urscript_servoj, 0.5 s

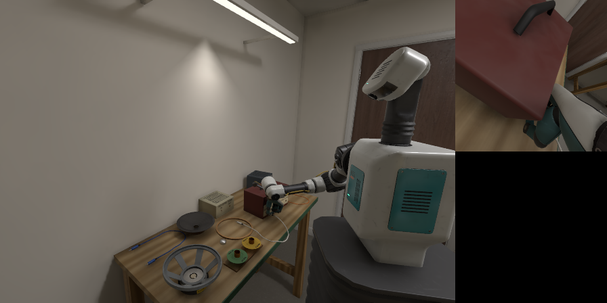R joints -19 55 109 34 -101 140, 271 -517 28, 14 16 -98, -55 -81 -21, 0, tips 19 36 107, 19 56 108, 7 45 63, -10 43 56, -22 42 50. Torso joints 439. Base. Camera 326 591 646, 17 -96 -22, -98 -18 0
servoj([-0.3323, 0.9634, 1.9060, 0.5972, -1.7572, 2.4417])
rq_move(255)
set_thumb([0.019, 0.036, 0.107])
set_index([0.019, 0.056, 0.108])
set_middle([0.007, 0.045, 0.063])
set_ring([-0.010, 0.043, 0.056])
set_little([-0.022, 0.042, 0.050])
set_torso([0.439])
set_base([0.000, 0.000, 0.0000])

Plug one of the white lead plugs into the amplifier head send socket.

servoj([-0.3036, 0.9439, 1.8834, 0.5777, -1.7670, 2.4155])
set_thumb([0.020, 0.045, 0.103])
set_index([0.021, 0.047, 0.103])
set_base([0.000, 0.000, 0.0001])
